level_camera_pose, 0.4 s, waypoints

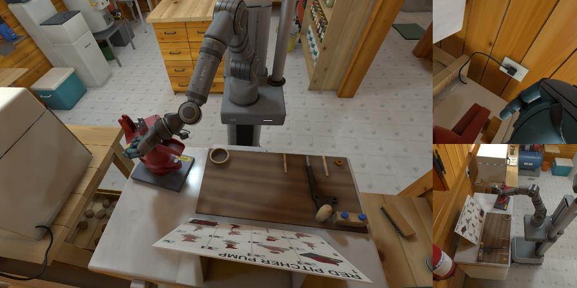R -307 468 386, -91 33 27, -29 -2 -96, 23, tips 13 15 105, 13 64 105, 6 36 62. Base. Camera 722, -7 78 63, 100 9 0
R423617346409533527471498404023t500500500i500500500m500500500 B500500500

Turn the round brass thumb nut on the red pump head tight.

R424618348406534499501500400023t501500500
